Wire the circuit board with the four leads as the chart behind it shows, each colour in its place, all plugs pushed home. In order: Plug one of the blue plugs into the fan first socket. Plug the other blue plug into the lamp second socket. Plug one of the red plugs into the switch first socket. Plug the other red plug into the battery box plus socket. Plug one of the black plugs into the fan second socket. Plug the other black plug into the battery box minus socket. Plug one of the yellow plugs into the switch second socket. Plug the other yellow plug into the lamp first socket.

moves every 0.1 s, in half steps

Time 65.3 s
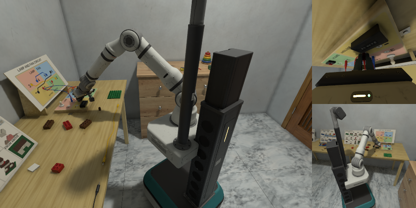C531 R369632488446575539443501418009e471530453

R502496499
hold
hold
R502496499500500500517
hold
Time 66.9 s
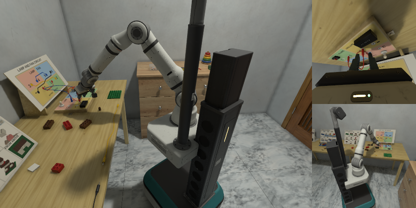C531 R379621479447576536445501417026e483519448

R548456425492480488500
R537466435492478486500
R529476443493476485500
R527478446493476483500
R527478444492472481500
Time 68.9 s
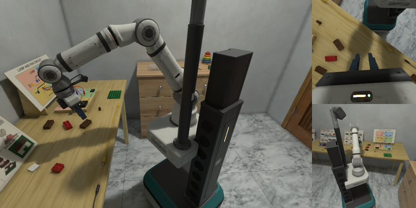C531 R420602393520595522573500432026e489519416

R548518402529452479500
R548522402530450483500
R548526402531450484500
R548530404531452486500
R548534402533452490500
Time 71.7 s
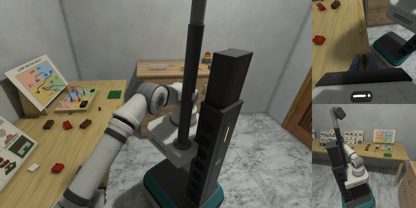C531 R446637335496564576600500505026e493561362

R500516500
R500512500500500500474
hold
hold
hold
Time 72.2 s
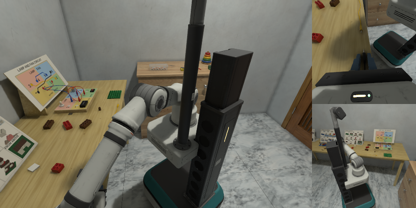C531 R446639335496564576600500505015e493563361

hold
hold
hold
hold
R502482506
R501464516
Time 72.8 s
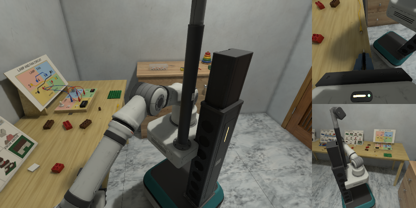C531 R446637335496564576600500505009e493562361

R501444537
R501438560498502499500
R501434587494506500500
R501436606489510499500
R498440618483514499500
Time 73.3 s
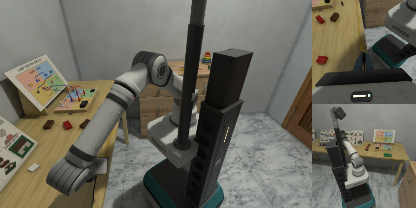C531 R446623355500569573600500501009e495540375

R497448622479516500500
R496454625475520501500
R493460623473522502500
R489464622471524502500
R487468623472524504500
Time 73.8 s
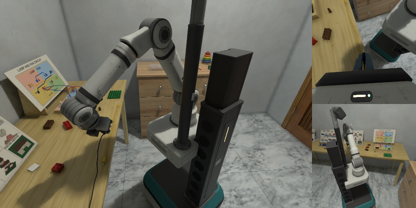C531 R445612386510583554598500483009e500517402

R486470626471526507500
R483474624471524509500
R479478625471524509500
R473482625474524510500
R469486624474524512500
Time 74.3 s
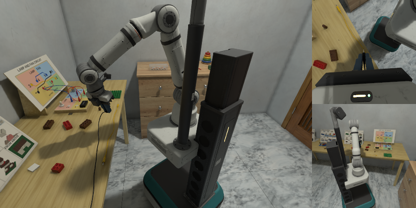C531 R440607418512595529592500462009e508507426

R464488624474524512500
R460492623473524514500
R454496625474524516500
R452500623476526518500
R447502623476526518500
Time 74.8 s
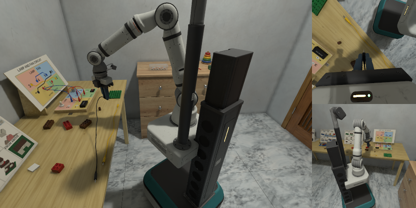C531 R430606448503600504582500443009e511505441

R442504620476524518500
R438506619477524520500
R433508616477526522500
R429510618480526523500
R424510615480526525500
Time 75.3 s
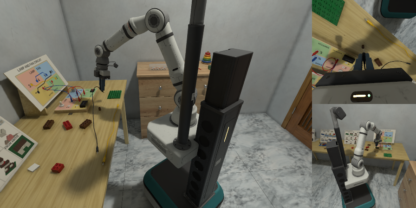C531 R414608478485598485568500427009e502509455

R421508612480526525500
R416508609481526527500
R412510608481526527500
R407510606481526529500
R403510602483526528500
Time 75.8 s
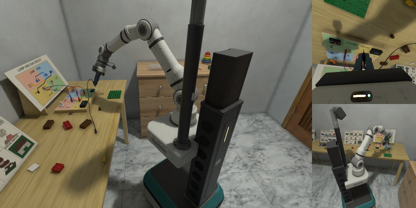C531 R393610506459588476550499413009e490520472

R398512598487524527500
R394514591489522524500
R386518580491518519500
R384524566494512516500
R392532543497508511500
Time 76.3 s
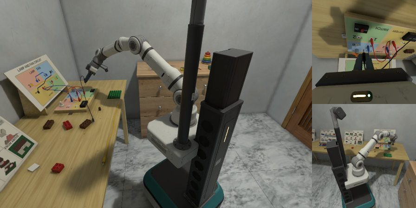C531 R366614527442578477536500407009e475541487

R406540522
R432542504
R454544493
R474534491
R487524491
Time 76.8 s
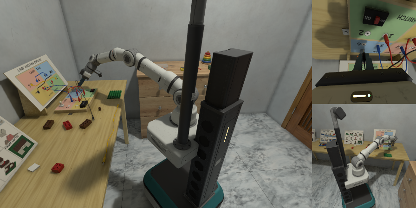C531 R354624529440577478535500406009e465561491

R494514495
R499508496
hold
hold
hold
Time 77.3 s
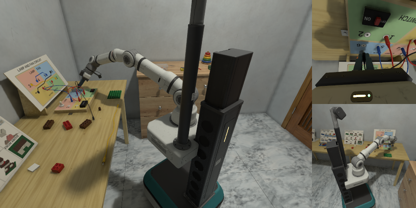C531 R353625528440577478535500406009e464562491

hold
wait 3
R500510500
R499518498
R499520498
R500512500
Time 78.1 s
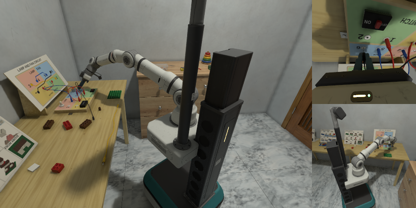C531 R353628528440577477535500406009e464563491

R500508500
R500510500
R500510500
R500512500
hold
